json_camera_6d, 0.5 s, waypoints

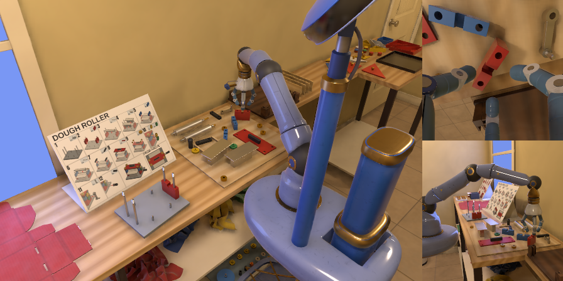R 156 -176 1659, 1 81 58, 12 -58 81, 46, tips 0 -31 146, 27 16 147, -27 15 146. Base. Camera 909, -1 -82 -58
{"arm": {"position": [0.156, -0.176, 1.659], "rotation": [-0.993, -0.059, 0.101, 0.116, -0.581, 0.806], "gripper": 0.046, "thumb": [0.000, -0.031, 0.146], "index": [0.027, 0.016, 0.147], "middle": [-0.027, 0.015, 0.146]}, "base": [0.000, 0.000, 0.000]}

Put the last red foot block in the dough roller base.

{"arm": {"position": [0.156, -0.139, 1.685], "rotation": [-0.993, -0.066, 0.095, 0.116, -0.581, 0.806], "gripper": 0.046, "thumb": [0.000, -0.030, 0.146], "index": [0.028, 0.016, 0.147], "middle": [-0.027, 0.016, 0.147]}, "base": [0.000, 0.000, 0.000]}
